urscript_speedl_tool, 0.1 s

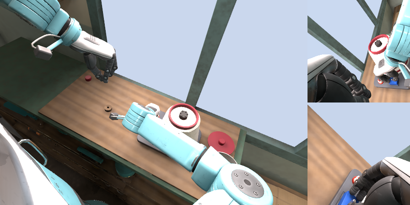R 21 590 387, 2 100 4, 45 -4 89, 12, tips 15 34 124, 24 61 125, 6 61 125. L -119 361 392, 0 100 0, -95 0 -30, 0, tips 14 -41 124, 24 -48 125, 6 -50 125. Base. Camera 657, 5 76 64, 100 -7 0

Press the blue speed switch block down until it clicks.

speedl(in_tool([-0.005, 0.001, -0.037, 0.00, 0.00, 0.00]), a=5) # right
rq_move(216) # right
set_thumb([0.008, -0.013, 0.003]) # right
set_index([0.000, 0.000, 0.000]) # right
set_middle([0.000, 0.000, 0.000]) # right
speedl(in_tool([0.000, 0.000, 0.000, 0.00, 0.00, 0.00]), a=5) # left
rq_move(255) # left
set_thumb([0.000, 0.000, 0.000]) # left
set_index([0.000, 0.000, 0.000]) # left
set_middle([0.000, 0.000, 0.000]) # left
set_base([0.000, 0.000, 0.00])
